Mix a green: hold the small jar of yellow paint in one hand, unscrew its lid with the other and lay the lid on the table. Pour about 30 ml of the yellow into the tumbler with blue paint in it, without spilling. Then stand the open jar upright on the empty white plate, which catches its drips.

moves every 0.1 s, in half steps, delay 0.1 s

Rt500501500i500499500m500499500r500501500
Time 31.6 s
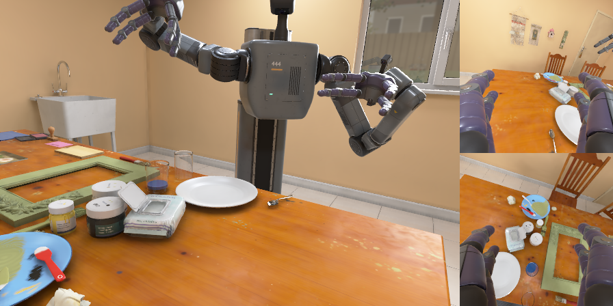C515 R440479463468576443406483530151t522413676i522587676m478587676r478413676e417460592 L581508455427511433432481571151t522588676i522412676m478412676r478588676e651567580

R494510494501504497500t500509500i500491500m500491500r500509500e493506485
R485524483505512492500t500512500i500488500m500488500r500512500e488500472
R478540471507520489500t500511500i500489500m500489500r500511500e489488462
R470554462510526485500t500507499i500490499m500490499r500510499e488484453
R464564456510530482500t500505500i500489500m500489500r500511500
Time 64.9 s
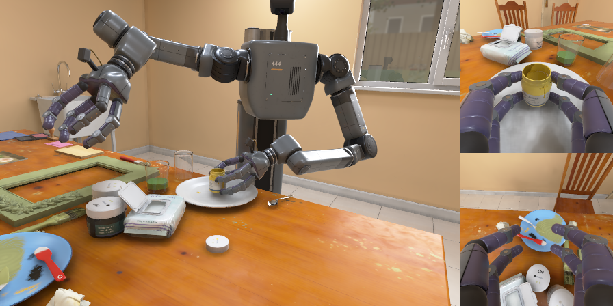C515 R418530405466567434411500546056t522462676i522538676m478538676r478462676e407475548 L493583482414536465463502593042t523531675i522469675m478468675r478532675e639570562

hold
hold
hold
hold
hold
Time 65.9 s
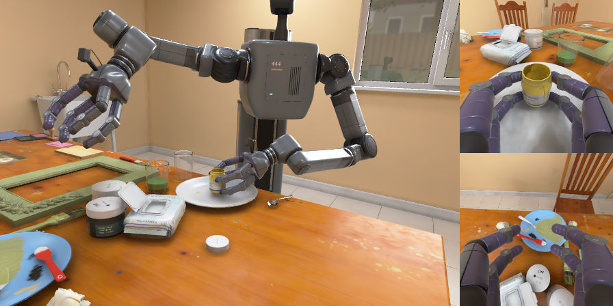C515 R418530405466567434411500546056t522462676i522538676m478538676r478462676e407475548 L493583482414536465463502593042t523531675i522469675m478468675r478532675e639570562

hold
hold
hold
hold
hold
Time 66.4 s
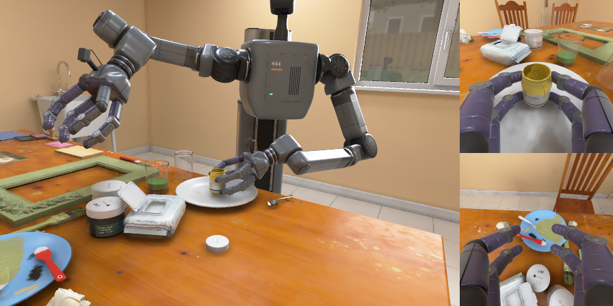C515 R418530405466567434411500546056t522462676i522538676m478538676r478462676e407475548 L493583482414536465463502593042t523531675i522469675m478468675r478532675e639570562

hold
hold
hold
hold
hold
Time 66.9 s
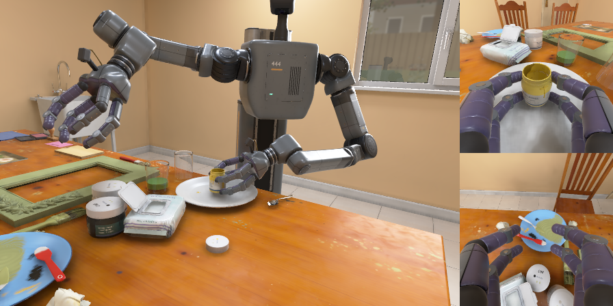C515 R418530405466567434411500546056t522462676i522538676m478538676r478462676e407475548 L493583482414536465463502593042t523531675i522469675m478468675r478532675e639570562

hold
hold
hold
hold
hold
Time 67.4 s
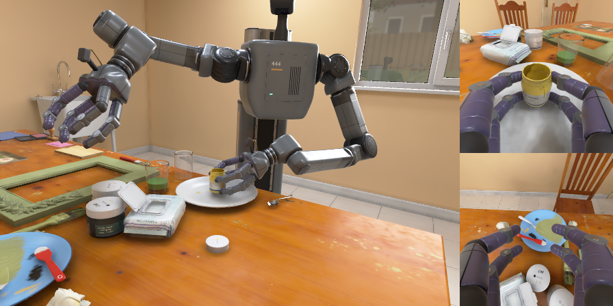C515 R418530405466567434411500546056t522462676i522538676m478538676r478462676e407475548 L493583482414536465463502593042t523531675i522469675m478468675r478532675e639570562

hold
hold
hold
hold
hold
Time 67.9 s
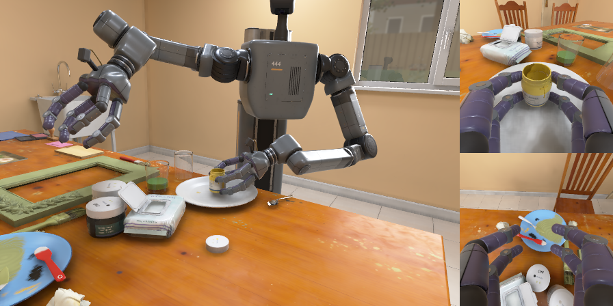C515 R418530405466567434411500546056t522462676i522538676m478538676r478462676e407475548 L493583482414536465463502593042t523531675i522469675m478468675r478532675e639570562

hold
hold
hold
hold
hold
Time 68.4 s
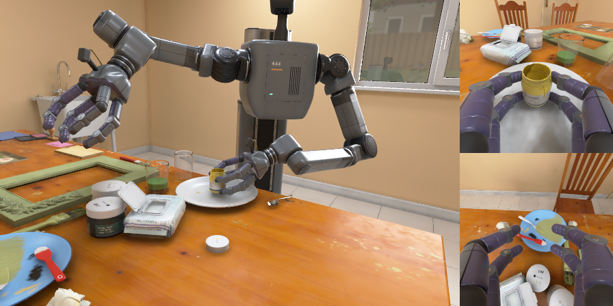C515 R418530405466567434411500546056t522462676i522538676m478538676r478462676e407475548 L493583482414536465463502593042t523531675i522469675m478468675r478532675e639570562

hold
hold
hold
hold
hold
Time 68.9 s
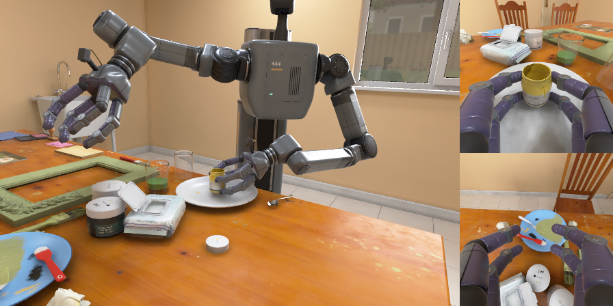C515 R418530405466567434411500546056t522462676i522538676m478538676r478462676e407475548 L493583482414536465463502593042t523531675i522469675m478468675r478532675e639570562

hold
hold
hold
hold
hold
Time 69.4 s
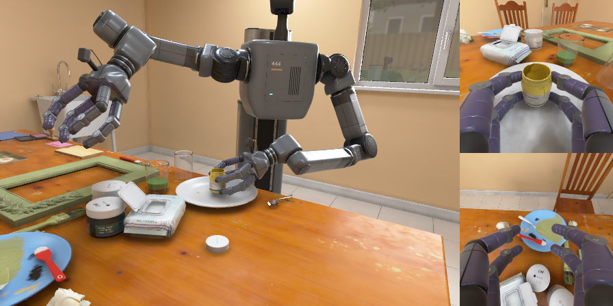C515 R418530405466567434411500546056t522462676i522538676m478538676r478462676e407475548 L493583482414536465463502593042t523531675i522469675m478468675r478532675e639570562

hold
hold
hold
L500502500
L500506500
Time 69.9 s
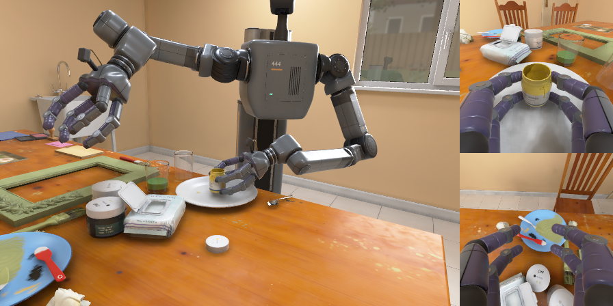C515 R418530405466567434411500546056t522462676i522538676m478538676r478462676e407475548 L493583482414536465463502593042t523531675i522469675m478468675r478532675e639570562

L500508500
L501510502
L501510502
L500512500
L500510500
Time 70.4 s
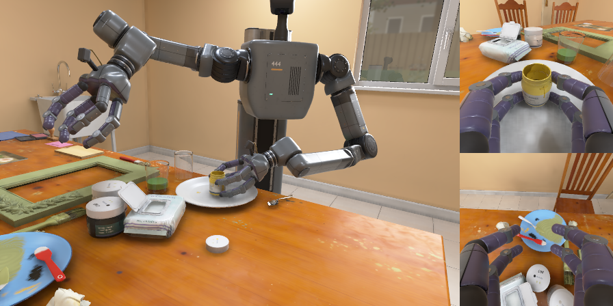C515 R418530405466567434411500546056t522462676i522538676m478538676r478462676e407475548 L493586482414536465463502593042t523531675i522469675m478468675r478532675e639570562

hold
L500500500500500500500
hold
hold
hold
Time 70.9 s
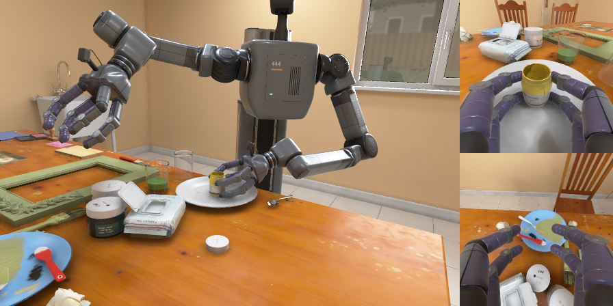C515 R418530405466567434411500546056t522462676i522538676m478538676r478462676e407475548 L493586482413536465463501593042t523531675i522469675m478468675r478532675e639570562

hold
hold
hold
hold
hold
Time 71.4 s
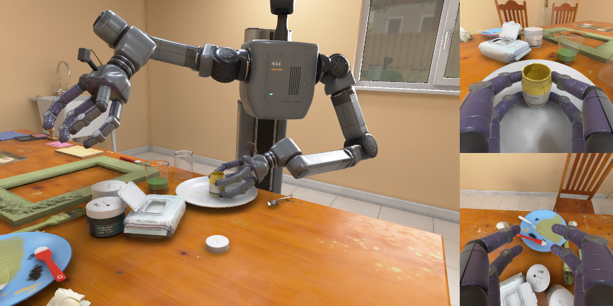C515 R418530405466567434411500546056t522462676i522538676m478538676r478462676e407475548 L493586482413536465463501593042t523531675i522469675m478468675r478532675e639570562

hold
hold
hold
hold
hold
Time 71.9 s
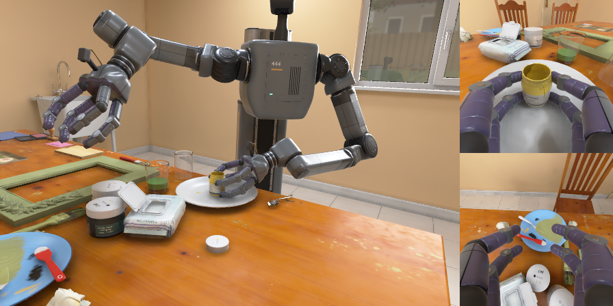C515 R418530405466567434411500546056t522462676i522538676m478538676r478462676e407475548 L493586482413536465463501593042t523531675i522469675m478468675r478532675e639570562

hold
hold
hold
hold
hold
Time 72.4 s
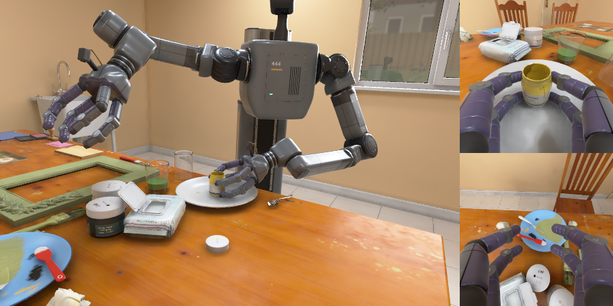C515 R418530405466567434411500546056t522462676i522538676m478538676r478462676e407475548 L493586482413536465463501593042t523531675i522469675m478468675r478532675e639570562

hold
hold
hold
hold
hold
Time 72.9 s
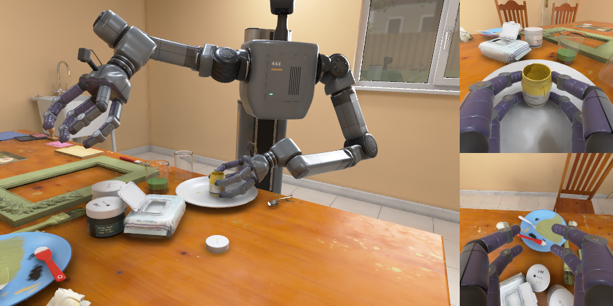C515 R418530405466567434411500546056t522462676i522538676m478538676r478462676e407475548 L493586482413536465463501593042t523531675i522469675m478468675r478532675e639570562

hold
hold
hold
hold
hold
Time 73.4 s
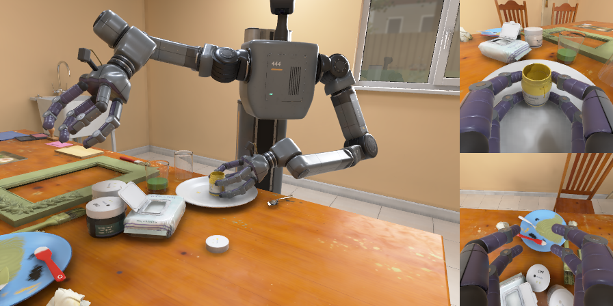C515 R418530405466567434411500546056t522462676i522538676m478538676r478462676e407475548 L493586482413536465463501593042t523531675i522469675m478468675r478532675e639570562

hold
hold
hold
hold
hold
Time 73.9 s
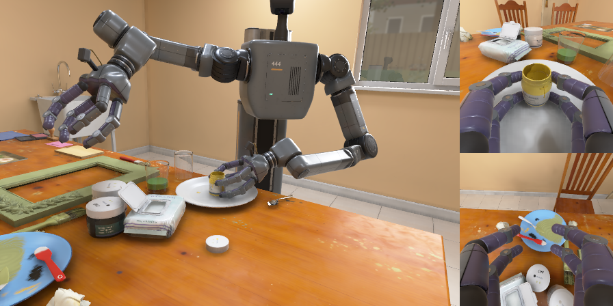C515 R418530405466567434411500546056t522462676i522538676m478538676r478462676e407475548 L493586482413536465463501593042t523531675i522469675m478468675r478532675e639570562

hold
hold
hold
hold
hold
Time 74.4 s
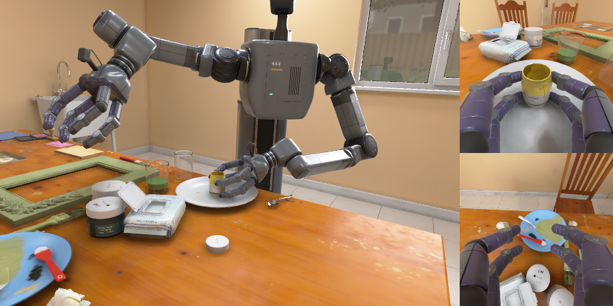C515 R418530405466567434411500546056t522462676i522538676m478538676r478462676e407475548 L493586482413536465463501593042t523531675i522469675m478468675r478532675e639570562

hold
hold
hold
hold
hold
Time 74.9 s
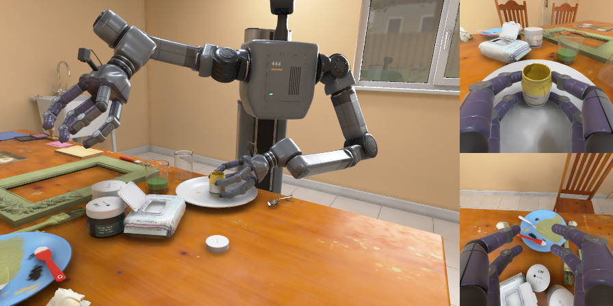C515 R418530405466567434411500546056t522462676i522538676m478538676r478462676e407475548 L493586482413536465463501593042t523531675i522469675m478468675r478532675e639570562

hold
hold
hold
hold
hold
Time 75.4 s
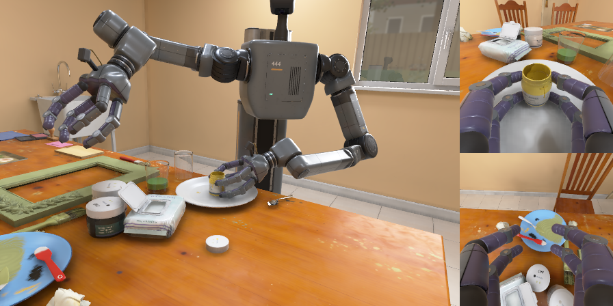C515 R418530405466567434411500546056t522462676i522538676m478538676r478462676e407475548 L493586482413536465463501593042t523531675i522469675m478468675r478532675e639570562

hold
hold
Lt500483495i500526492m500526492r500473492
Lt500496499i500506499m500507499r500493499
Lt500501500i500499500m500499500r500501500
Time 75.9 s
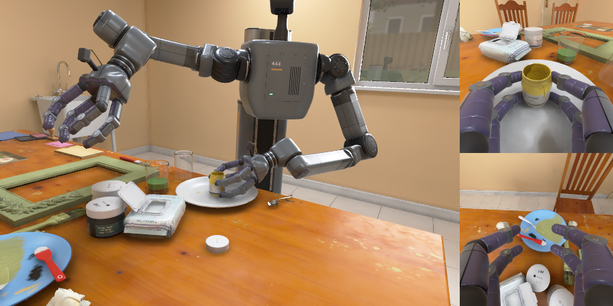C515 R418530405466567434411500546056t522462676i522538676m478538676r478462676e407475548 L493586481413536465463501593043t523531675i522469675m478468675r478532676e639570562

Lt500502500i500498500m500498500r500502500
Lt500503500i500498500m500497500r500503500
Lt500505500i500495500m500495500r500505500
Lt499514500i500486500m500486500r500516500
Lt499521501i500479500m500479500r500527499
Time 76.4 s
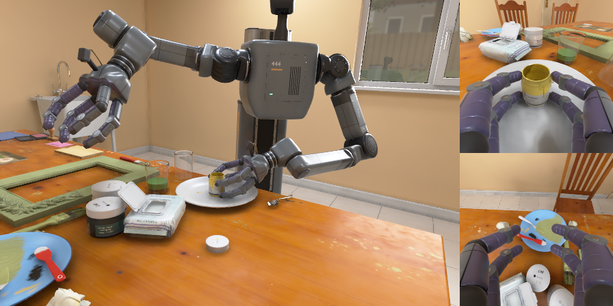C515 R418530405466567434411500546056t522462676i522538676m478538676r478462676e407475548 L493586481413536465463501593054t523537675i522463675m478463676r478536676e639570562

Li500482500r500529499
Lr500523498
Lt500503500i500496500r500514498
Lr500506499
Lr500501500
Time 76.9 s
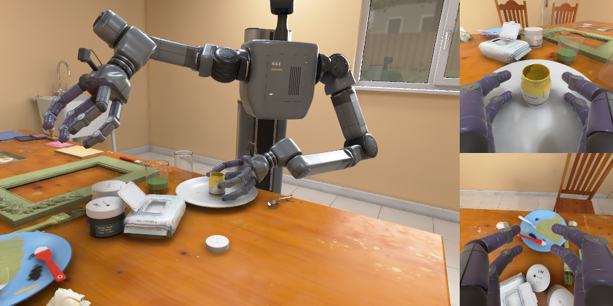C515 R418530405466567434411500546056t522462676i522538676m478538676r478462676e407475548 L493586482413536465463501593094t522557676i522443676m478443676r478568674e639570562

Lr500498501
L505498501r500495501
L515490505r500493502
L527480510r500492501
L537468515501500497500r500493501
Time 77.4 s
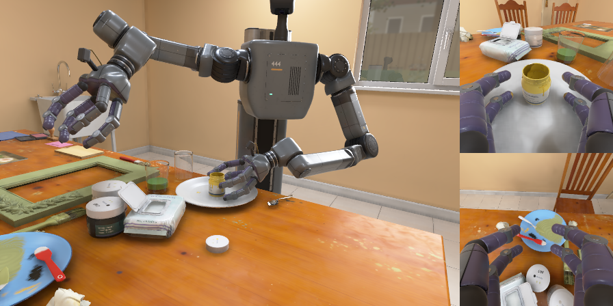C515 R418530405466567434411500546056t522462676i522538676m478538676r478462676e407475548 L495585482414536465463501593094t522557676i522443676m478443676r478563675e642569563

L541454517502502496500
L534436514505502490500r500497500
L525422511507500484500
L518418506509500480500e491494461
L512424504509500480500
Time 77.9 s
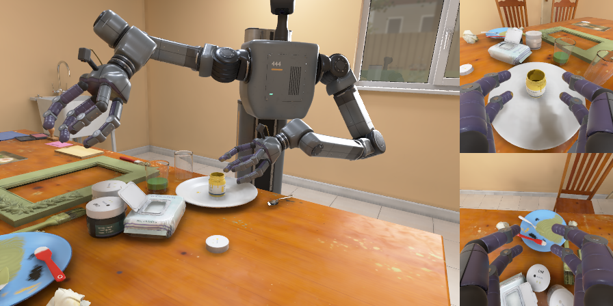C515 R418530405466567434411500546056t522462676i522538676m478538676r478462676e407475548 L504569486417545467463501593095t522557676i522443676m478443676r478557676e647566560

L508432502509500480500
L505442501509500480500
L505452501507500484500
L504464502504502488500
L501482502
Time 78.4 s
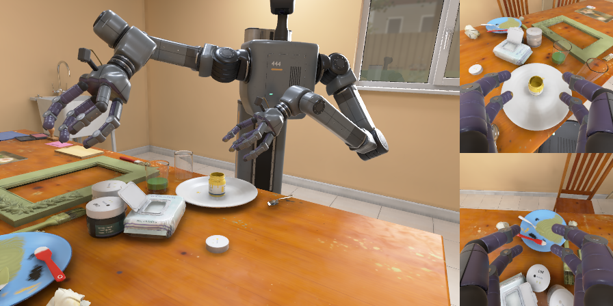C515 R418530405466567434411500546056t522462676i522538676m478538676r478462676e407475548 L507553487426560470463500593095t522557676i522443676m478443676r478557676e641562545

L500494500501500497500
L500500500
hold
hold
hold
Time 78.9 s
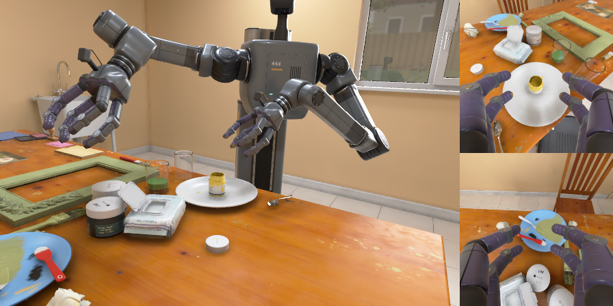C515 R418530405466567434411500546056t522462676i522538676m478538676r478462676e407474548 L507552487427562471463500593095t522557676i522443676m478443676r478557676e641561544

L499500498
hold
hold
hold
hold
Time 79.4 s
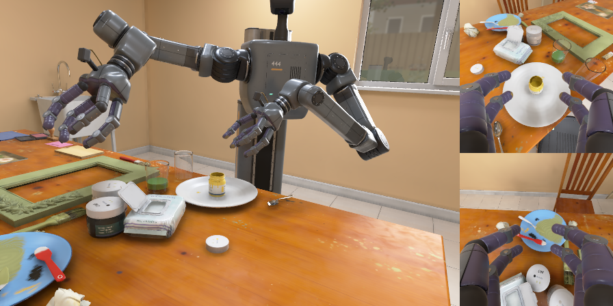C515 R418530405466567434411500546056t522462676i522538676m478538676r478462676e407474548 L507552487427562471463500593095t522557676i522443676m478443676r478557676e641561544

hold
hold
hold
hold
hold
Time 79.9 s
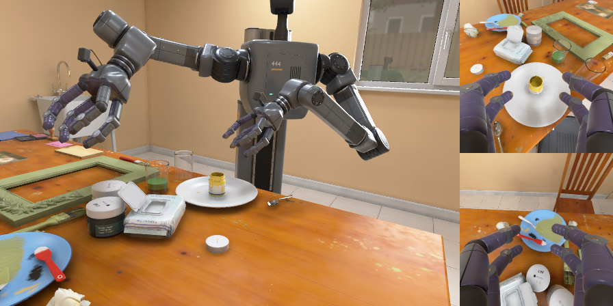C515 R418530405466567434411500546056t522462676i522538676m478538676r478462676e407474548 L507552487427562471463500593095t522557676i522443676m478443676r478557676e641561544

hold
hold
hold
hold
hold
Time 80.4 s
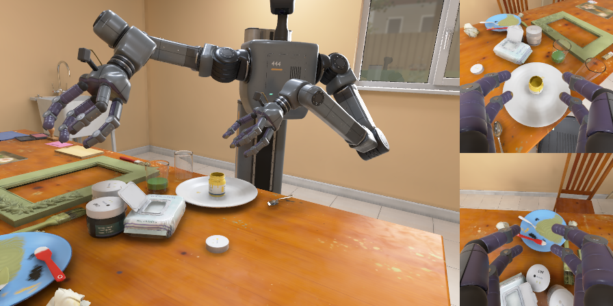C515 R418530405466567434411500546056t522462676i522538676m478538676r478462676e407474548 L507552487427562471463500593095t522557676i522443676m478443676r478557676e641561544

hold
hold
hold
hold
hold
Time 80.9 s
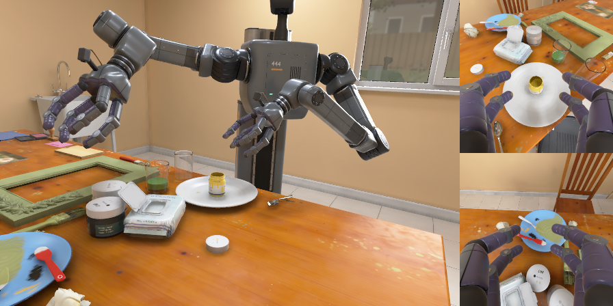C515 R418530405466567434411500546056t522462676i522538676m478538676r478462676e407474548 L507552487427562471463500593095t522557676i522443676m478443676r478557676e641561544

hold
hold
hold
hold
hold
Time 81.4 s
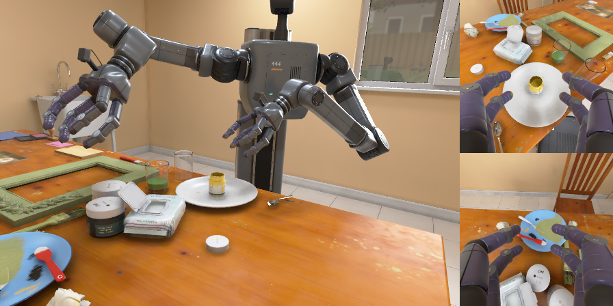C515 R418530405466567434411500546056t522462676i522538676m478538676r478462676e407474548 L507552487427562471463500593095t522557676i522443676m478443676r478557676e641561544

done
